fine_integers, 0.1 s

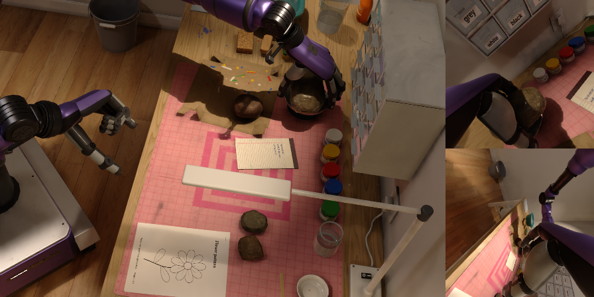R 576 331 234, 51 49 -71, -70 72 -1, 92, tips 27 1 218, 27 163 219, 11 76 130, -17 71 115, -37 68 104. L 629 1031 63, -2 2 -100, -75 -67 0, 153, tips 27 6 218, 38 -173 219, 8 -174 219, -22 -167 213, -48 -168 187. Camera 1422 -59 1422, -45 41 -79, 60 80 7
57648,33050,23402,-9028,22090,3630,9246,2671,65,21796,2650,16277,21914,1120,7585,12971,-1731,7057,11536,-3713,6840,10403,62905,103095,6336,-28596,12812,461,15261,2673,550,21840,3770,-17293,21930,751,-17369,21937,-2169,-16676,21309,-4828,-16796,18652

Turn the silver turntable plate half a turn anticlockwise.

57623,33051,23421,-9039,22083,3645,9233,2675,75,21799,2650,16258,21916,1123,7584,12923,-1745,7074,11550,-3693,6844,10353,62844,103141,6361,-29639,10724,-160,13786,2503,-724,22022,3686,-16338,22096,699,-16869,21928,-2171,-16655,21310,-4823,-16805,18677
